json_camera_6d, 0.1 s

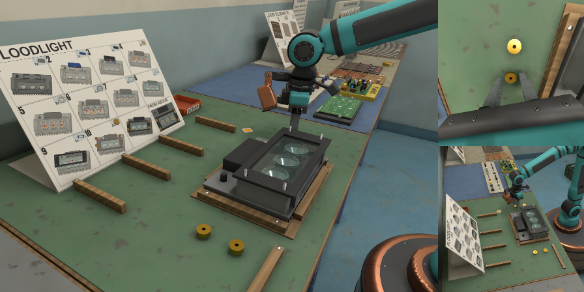R 208 -44 862, -4 88 47, -22 45 -87, 36. Camera 388, 4 -88 -47
{"arm": {"position": [0.208, -0.044, 0.862], "rotation": [0.974, 0.139, -0.181, -0.224, 0.447, -0.866], "gripper": 0.036}}

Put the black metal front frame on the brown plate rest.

{"arm": {"position": [0.209, -0.084, 0.833], "rotation": [0.919, 0.214, -0.330, -0.391, 0.416, -0.821], "gripper": 0.036}}
